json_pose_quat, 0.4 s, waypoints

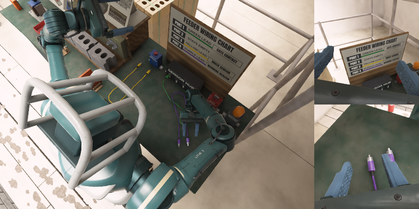R 376 -167 73, -58 -50 -65, -66 75 2, 53. L 388 228 593, 91 -35 -23, -40 -87 -27, 110. Base. Camera 57 -216 1071, 30 26 -92, 66 -75 0
{"right": {"position": [0.376, -0.167, 0.073], "rotation": [0.396, 0.323, -0.848, 0.142], "gripper": 0.053}, "left": {"position": [0.388, 0.228, 0.593], "rotation": [0.025, 0.744, -0.250, 0.619], "gripper": 0.110}, "base": [0.000, 0.000, 0.000]}

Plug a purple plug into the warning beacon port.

{"right": {"position": [0.375, -0.169, 0.069]}, "left": {"position": [0.388, 0.228, 0.592]}}
